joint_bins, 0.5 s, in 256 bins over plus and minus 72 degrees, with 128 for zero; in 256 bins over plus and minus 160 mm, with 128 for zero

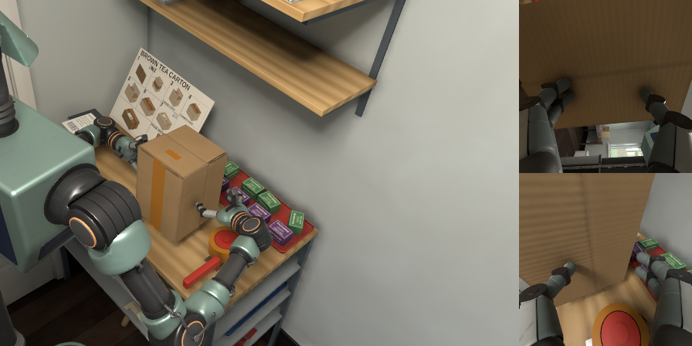R joints 1 29 99 90 -65 21, 521 -190 174, 42 83 -38, 89 -45 1, 86, tips 0 -51 146, 12 52 147, -12 52 147. L joints 23 4 60 93 -99 76, 506 41 171, -12 -99 1, -12 2 99, 100, tips 0 60 146, 12 -58 146, -12 -56 147. Torso joints 832. Base. Camera -311 -688 1178, 68 31 -67, 53 -83 16

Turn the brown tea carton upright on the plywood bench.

127 127 126 128 129 125 185 128 127 127 128 128 128 128 128 128 130 128 123 126 125 90 169 128 127 127 128 129 128 128 124 127 128 128 128 128
